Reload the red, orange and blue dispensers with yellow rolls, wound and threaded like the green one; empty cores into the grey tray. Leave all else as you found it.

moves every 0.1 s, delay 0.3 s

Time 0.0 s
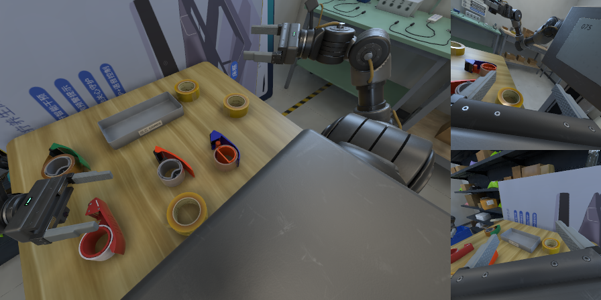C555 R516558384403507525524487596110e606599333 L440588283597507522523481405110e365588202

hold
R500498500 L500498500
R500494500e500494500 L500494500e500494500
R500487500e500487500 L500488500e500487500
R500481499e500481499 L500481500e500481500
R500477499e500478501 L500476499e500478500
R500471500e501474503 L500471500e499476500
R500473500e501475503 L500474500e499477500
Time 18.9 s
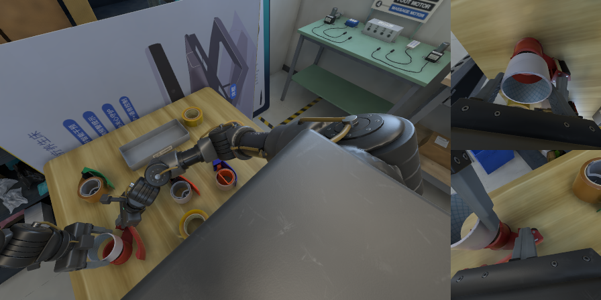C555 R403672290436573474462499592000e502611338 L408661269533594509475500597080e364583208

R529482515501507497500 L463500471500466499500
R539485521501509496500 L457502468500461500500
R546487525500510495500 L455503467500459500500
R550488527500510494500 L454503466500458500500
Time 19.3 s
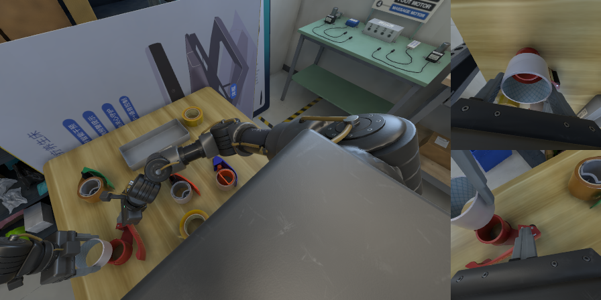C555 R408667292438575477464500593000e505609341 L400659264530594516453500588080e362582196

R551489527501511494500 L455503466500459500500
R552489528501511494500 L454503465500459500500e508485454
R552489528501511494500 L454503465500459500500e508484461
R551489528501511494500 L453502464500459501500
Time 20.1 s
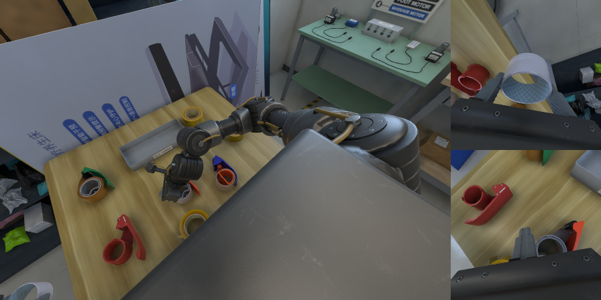C555 R445656312445583495492500600000e531601359 L364661236498594534400500493080e366573155

R509499505500502498500 L458502465500462501500
L463502469500467501500
L474502478500476500500
L484501486499485500500
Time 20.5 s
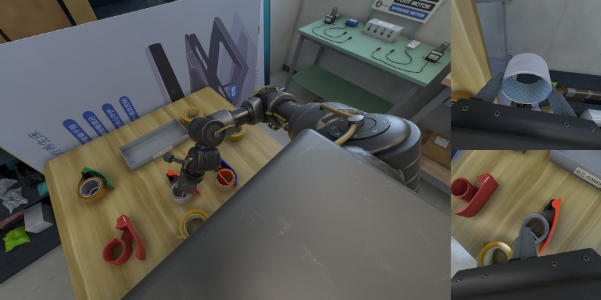C555 R458653319449586501502500600000e537595363 L347662223482594529416501445080e369569147

L492501493499492500500
hold
hold
R501500500
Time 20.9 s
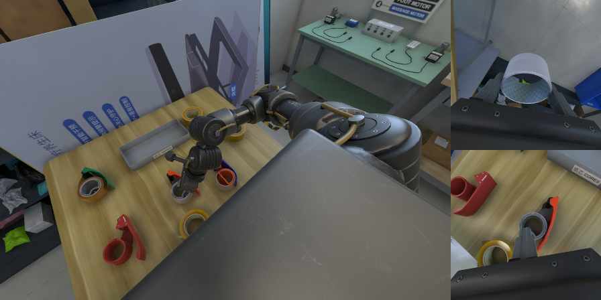C555 R459653320450586502503500600000e538594364 L334663211471594519447500415080e370568146

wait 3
L502499500
hold
R500500500 L501499499
hold
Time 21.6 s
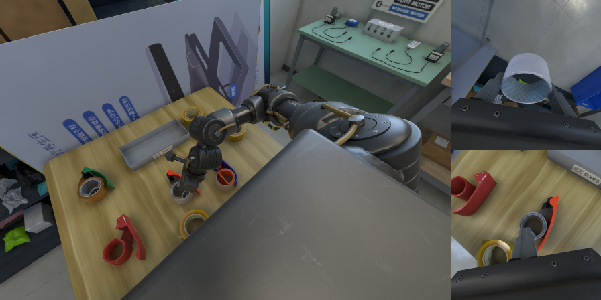C555 R459653320450586502503500600000e538594364 L333663211471594517449500414080e370569146

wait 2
B500500499
B500500493
B500500483
B500500471
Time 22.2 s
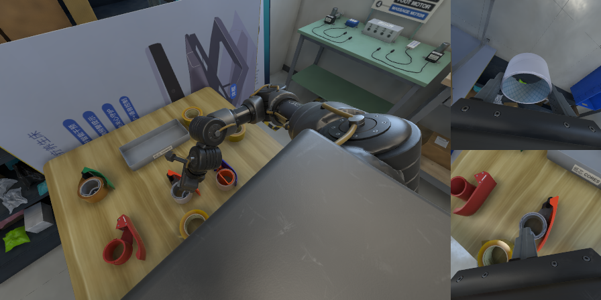C555 R459653320450586502503500600000e538594364 L333663211471594517449500414080e370568146

R501500501 L501499502 B500500461
B500500452
R501500501 L501499502 B500500444
L500500501 B500500436
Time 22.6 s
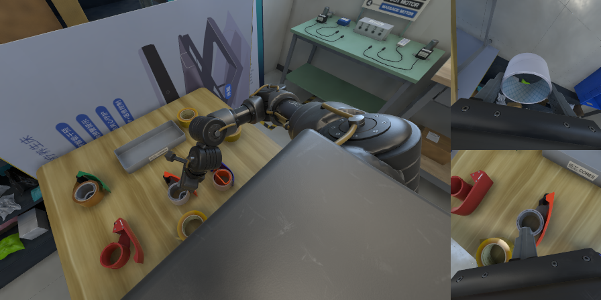C555 R459653320450586502503500600000e538594364 L333663211471594518449500414080e370568146

R501500500 L500500501 B500500429
B500500425
R501500501 B500500419
L501499501 B500500418
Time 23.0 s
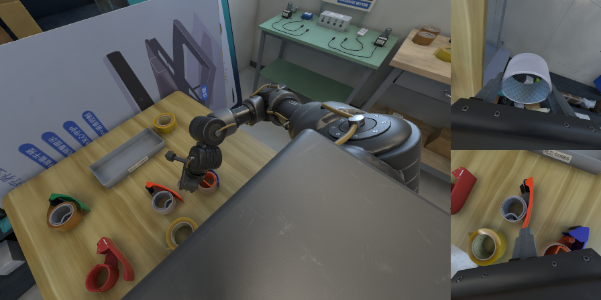C555 R459653320450586502503500600000e538594364 L333663211471594518449500414080e370568146

R501500500 B500500416
B500500416
B500500416
B500500419
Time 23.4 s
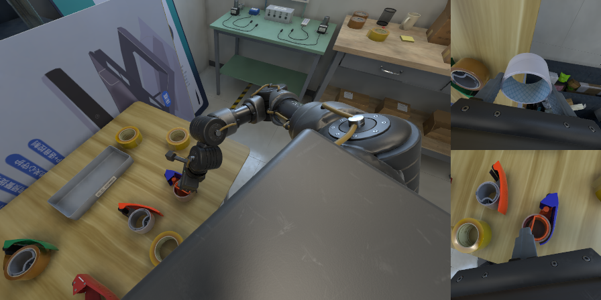C555 R460653320450586502503500600000e538594364 L333662211471594517449500414080e370569146

B500500424
L500500499 B500500428
B500500435
B500500442
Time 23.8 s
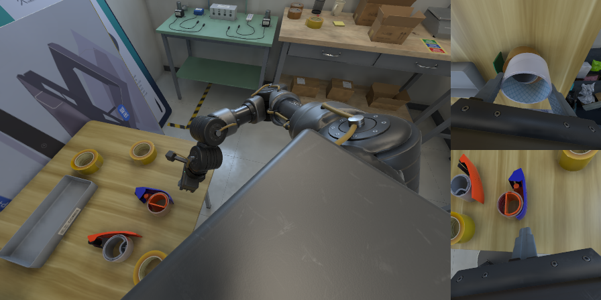C555 R460653320450586502503500600000e538594364 L333662211471594517449500414080e370569146

B500500452
L500500499 B500500461
R499500499 B500500470
L500500498 B500500481
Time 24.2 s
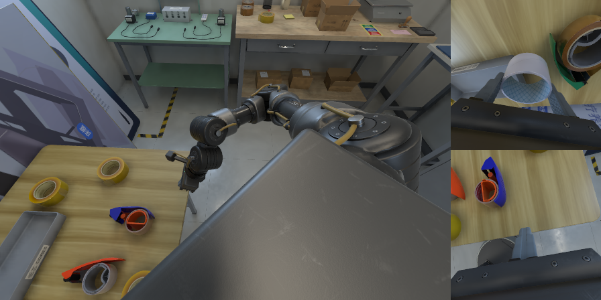C555 R460653320450586502503500600000e538594364 L333662211471594517449500414080e370569146

B501500491
L500500498 B508500493
R499500500 B522500484
B538499472
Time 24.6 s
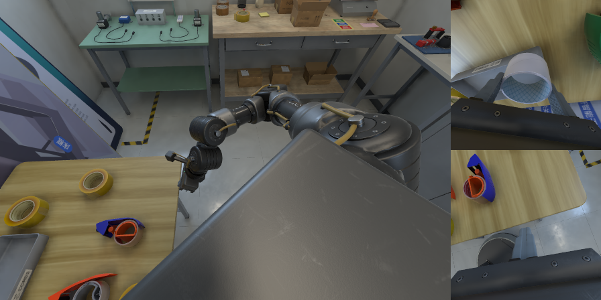C555 R459653320450586502503500600000e539594363 L333662211471594517449500414080e369569147

L498502506 B549498463
B554498460
R500501503 B550498464
B540499471
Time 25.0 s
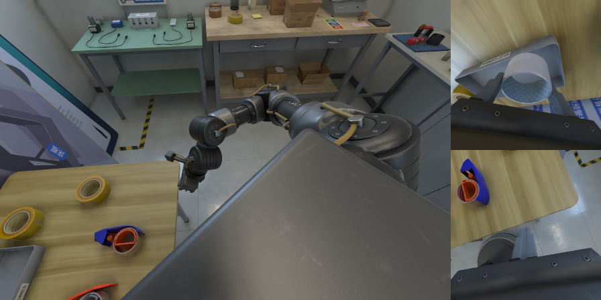C555 R459653321449586502503499600000e537595366 L333662211470594518449500414080e369568148

B526499481
R502498496 L502498495
hold
R501498497
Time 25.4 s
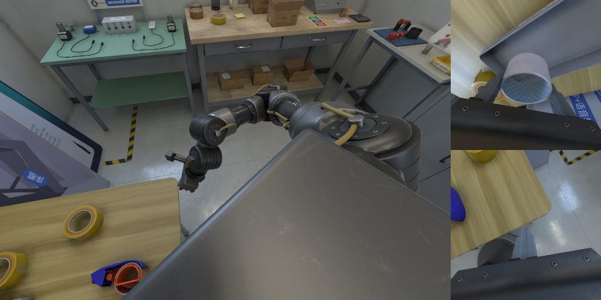C555 R460654319450587501503500600000e539594362 L334663210471594517449500414080e371568145

hold
hold
hold
hold
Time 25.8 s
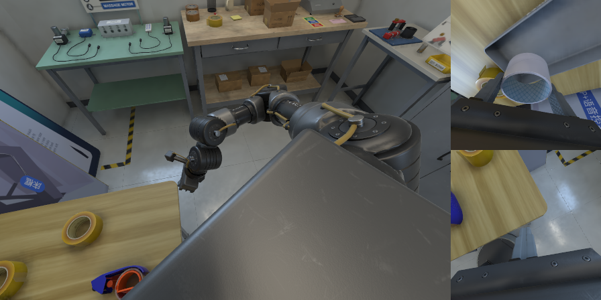C555 R459653320450586502503500600000e537594364 L333662211471594517449500414080e370568146

hold
L501502500
L501506502
L502513504
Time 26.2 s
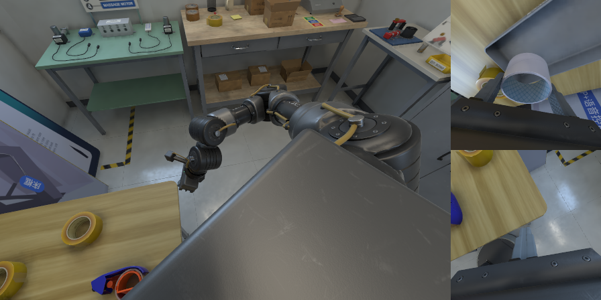C555 R459653320450586502503500600000e538594363 L333663210471594517449500414080e370568145

L502518503
L502523502
L502526501
L501526501
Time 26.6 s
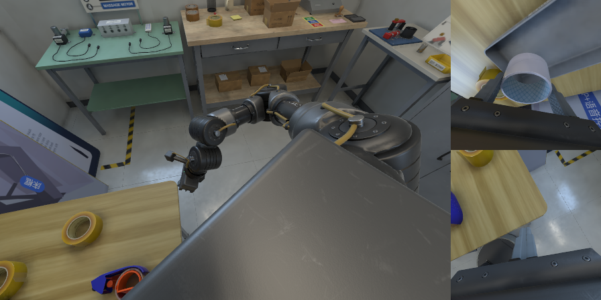C555 R459653320450586502503500600000e538594364 L334665211471594517449500414080e370570147

L500522501
L500516501
L501512500
L500507499
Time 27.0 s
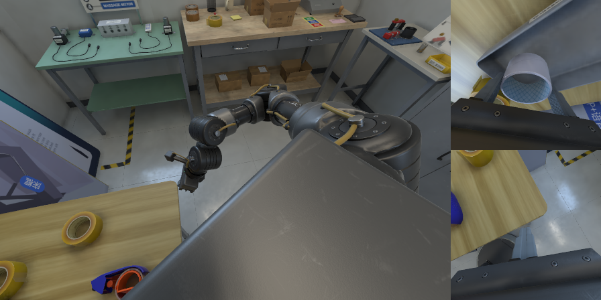C555 R459653320450586502503500600000e538594364 L334675212471594517449500414080e370576150

L500504499
hold
hold
hold
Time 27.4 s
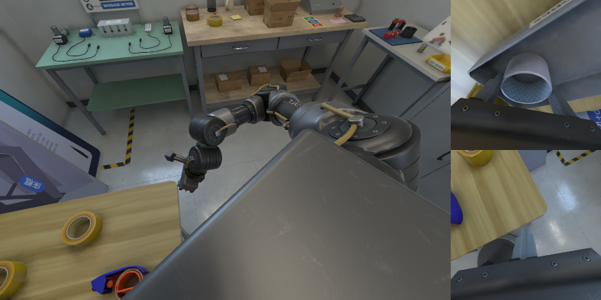C555 R459653320450586502503500600000e538594364 L334681212471594517449500414080e370579151

L500500500500500500512
hold
hold
hold
hold
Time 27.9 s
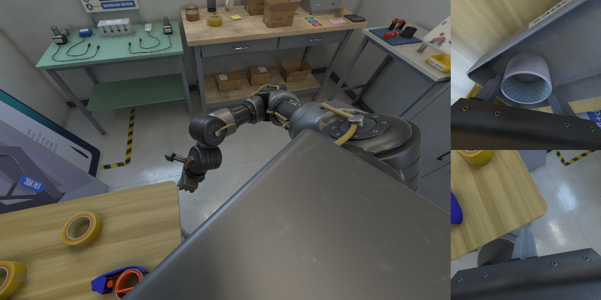C555 R459653320450586502503500600000e538594364 L334681212471594517449500414080e370579151

hold
L501495500
L500489500
L500479500
L501472501
L502466505500502500500
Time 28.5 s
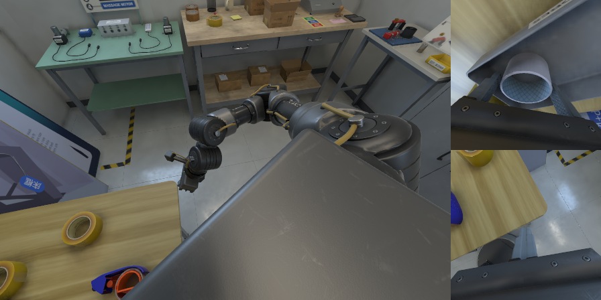C555 R459653320450586502503500600000e538594364 L334681212471594517449500414092e370579151

L504466511499505500497
L509472522498510499500
L513481532497514498500
L517490541496518497497e488507531
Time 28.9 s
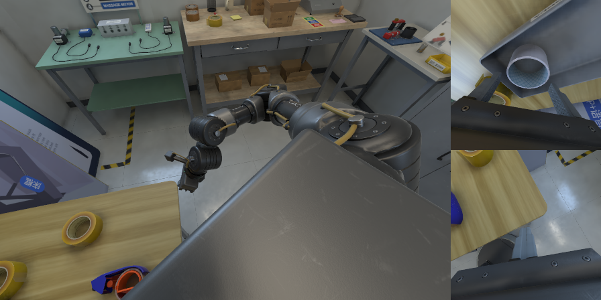C555 R459653320450586502503500600000e538594364 L334672212471594517449500414092e370573148

L519495547495520497500e487510540
L520497550494521497497
L521497550495522497500
L522497550495522497497
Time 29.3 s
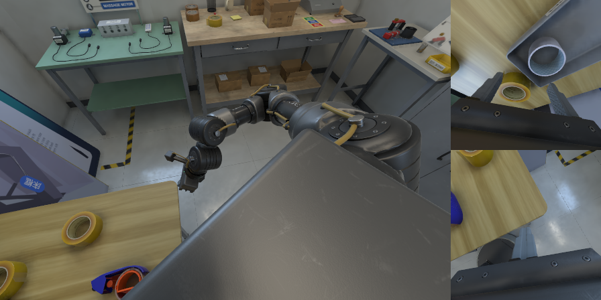C555 R459653320450586502503500600000e538594364 L339662224476595519434498425086e367573155

L522496549495522498500
L521497549494522499497e494502556
L520497550494522500500e495494559
L520496550494521500497e496484561
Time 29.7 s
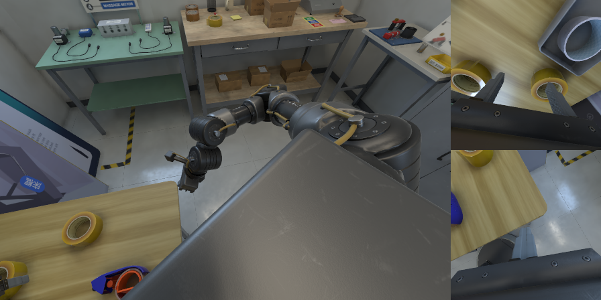C555 R459654320450586502503500600000e538594364 L348661245486597518414497449080e362578174

L520496550494522500500e500481563
L520496549494522501497e505482562
L519496548495522501500e510487560
L518496543495519501497e513485555
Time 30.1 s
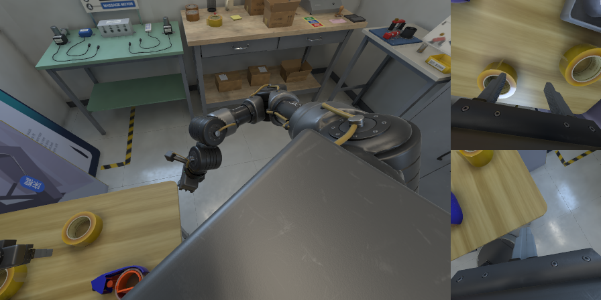C555 R459653320450586502503500600000e538594364 L356659265492599514403495478074e360576197

L515497537496516500500e514486548
L511497527497512500497
L506499516498508500500
L503499507499504501497
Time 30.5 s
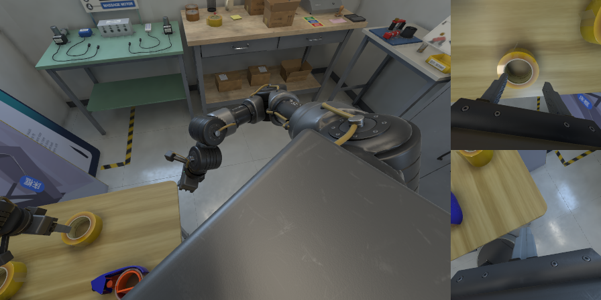C555 R459653320450586502503500600000e538594364 L363658284494600508401494508068e363570221

hold
L500500500501500500497
L500500500
L500500500500500500497
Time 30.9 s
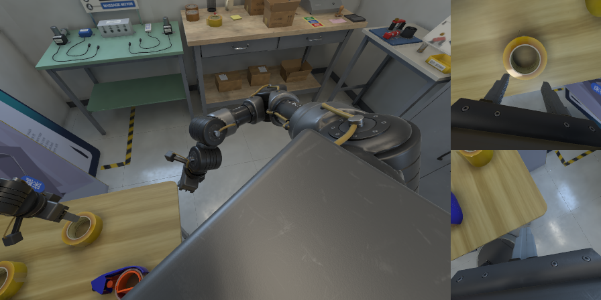C555 R459654320450586502503500600000e538594363 L366657292495600505402494521062e367567232

hold
L500500500500500500497
L500500500500500500494
L502502499500500500494
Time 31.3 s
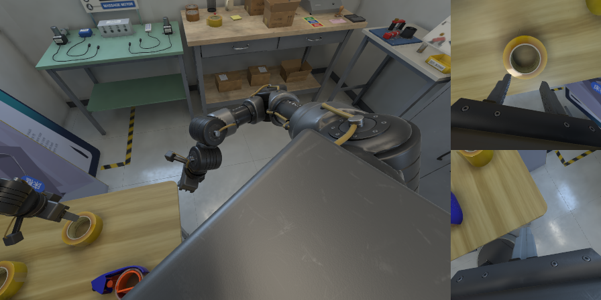C555 R459653320450586502503500600000e538594364 L367657292495600506402494521056e367567232

L505505497499500499496
L509512494
L513518491498500498500
L517524487497500498500
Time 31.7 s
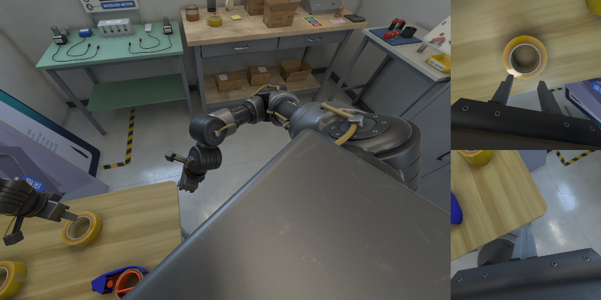C555 R459653320450586502503500600000e538594364 L367658292495600506402494521047e367567232

L519525487497500497500
L518526488
L514523491498500498500
L509520494
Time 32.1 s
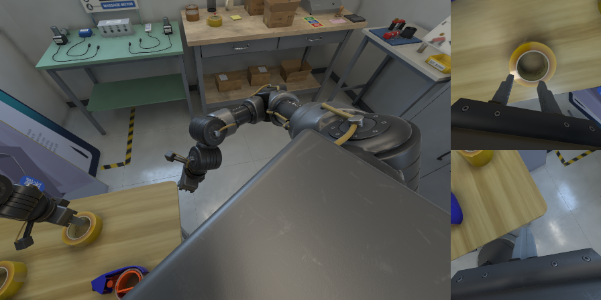C555 R459653320450586502503500600000e538594363 L371663289497600504402496521046e368572231

L504517497
L501514499
L501512499
L500508500
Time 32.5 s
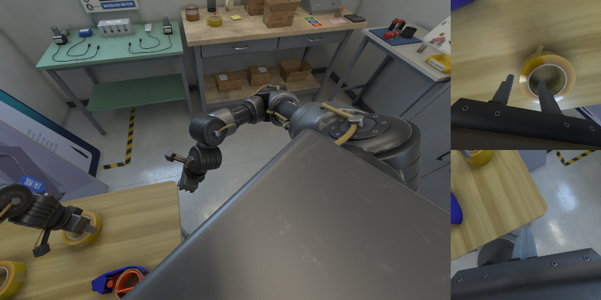C555 R459653320450586502503500600000e538594364 L377674285500600500402500521046e370578231

L500505500
L500502500
hold
L500500500500500500494
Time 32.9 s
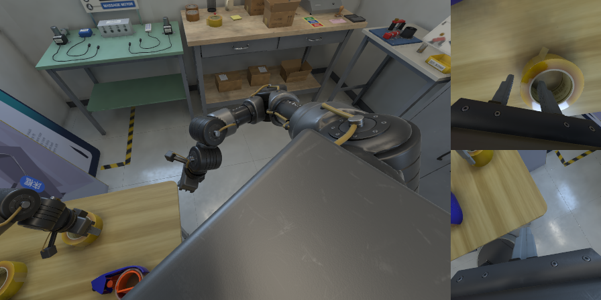C555 R459653320450586502503500600000e538594363 L378679284500600500402500521046e372581231

hold
hold
L500500500500500500494
hold
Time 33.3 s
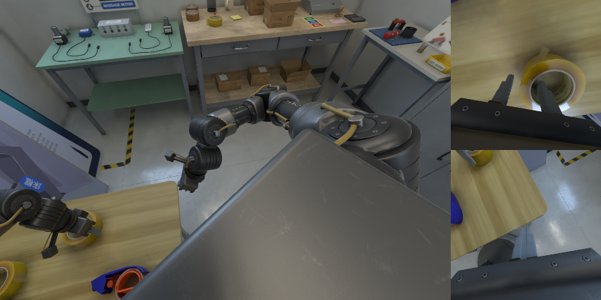C555 R459653320450586502503500600000e538594363 L378680285500600500402500522046e372582231

L500499500500500500494
hold
L500500500500500500494
hold
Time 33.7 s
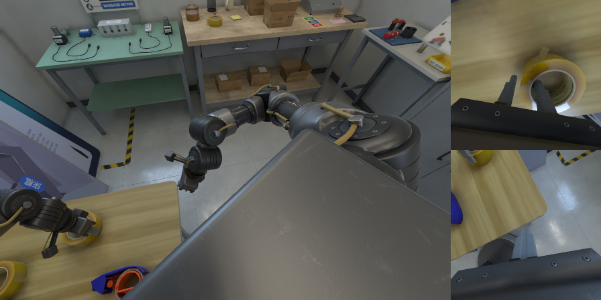C555 R459653320450586502503500600000e538594363 L378680285500600500402500522029e372582232

L500500500500500500494
hold
hold
hold
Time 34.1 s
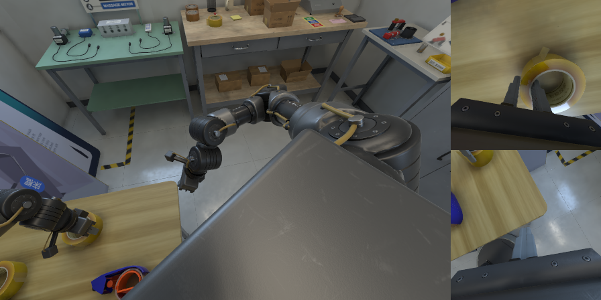C555 R459653320450586502503500600000e538594363 L378680285500600500402500522021e372582232

L500499500500500500494
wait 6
L500494500
L500488500
R500500499 L499478500
R498500498500499500500 L500469500e491480497
R492501493500497501500 L500461499e489472497
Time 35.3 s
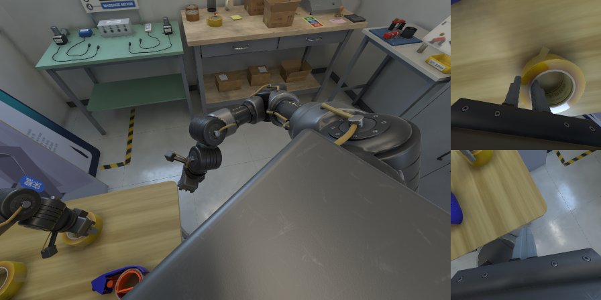C555 R459653320450586502503500600000e538594363 L378678285500600500402500521021e372582231

R485501488500495503500 L500458499500502500500e489466498
R475503480499492504500 L500463497500507500500e491470498
R467504474499490505500 L501470495500514500500e493480495
R461505468499488506500 L502482490500523500500
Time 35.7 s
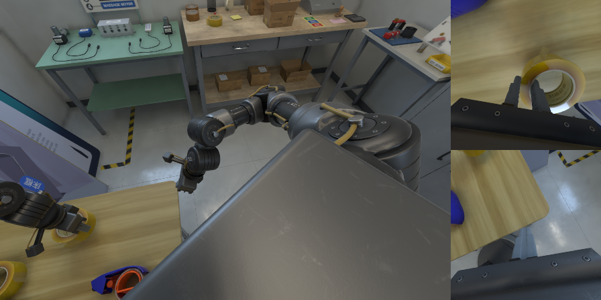C555 R457654318449586500500500600000e537595363 L378665284500600500402500522021e368574230

R458505466498486507500 L502490487500529500500
R456505465498486507500 L503497485500535501500
R458504467499486507500 L503500485500537501500
R462504469499487507500 L504501485500538500500
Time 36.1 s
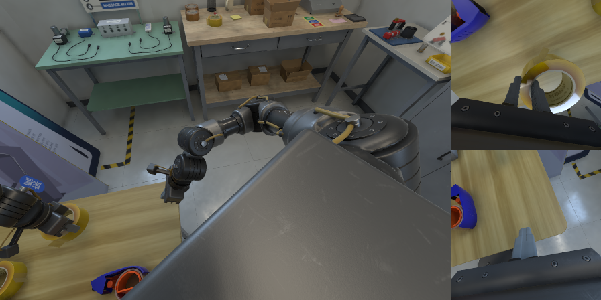C555 R443655307444582491485501599000e530601358 L378655282501600500410500544021e365565228

R468503473499489506500 L503501484500538500500
R477502481499493505500 L503501484500538501500e496493492
R486501488499495503500 L503501485500537501500e496493491
R494500495 L503501485500538500500e496494490
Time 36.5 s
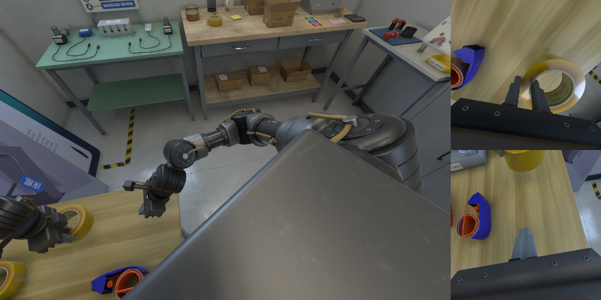C555 R427658294440577478467500594000e520608350 L380655276500600500444500583021e363563223

R498499498 L504501484500538500500e496494490
L504501484500538500500
L503501484500538500500
L502501485501538500500
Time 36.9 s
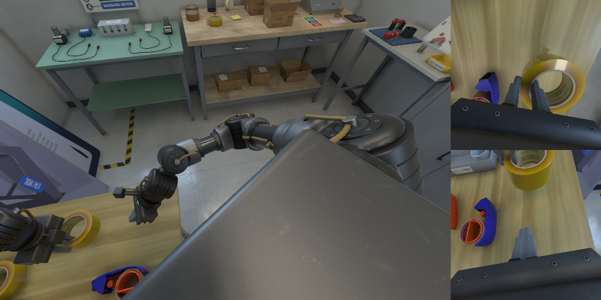C555 R422658290439575474461500592000e515609347 L381656269500600500495500600021e361561219

L503501485501538500500
R501500500 L503501484500538500500
L504501484500538500500
L503501486501533500500
